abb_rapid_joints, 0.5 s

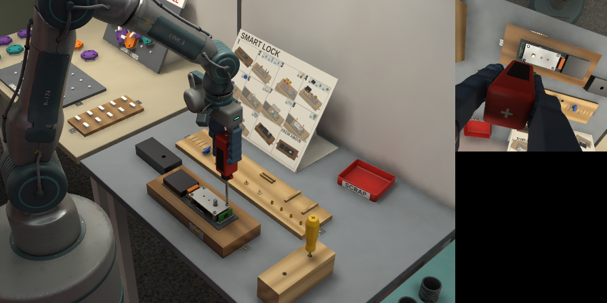R joints 28 13 118 -1 50 -16, 418 -206 241, -1 -1 -100, 20 98 -1, 41. Torso joints 249. Camera -527 -959 1158, 63 49 -61, 61 -79 -1
MoveAbsJ [27.7,12.8,117.6,-0.7,49.8,-15.8], vmax, fine, tool0;
g_MoveTo 41.2;
Set_torso [249.4];

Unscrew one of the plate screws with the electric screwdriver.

MoveAbsJ [27.9,13.3,118.1,-0.2,48.6,-16.6], vmax, fine, tool0;
g_MoveTo 31.6;
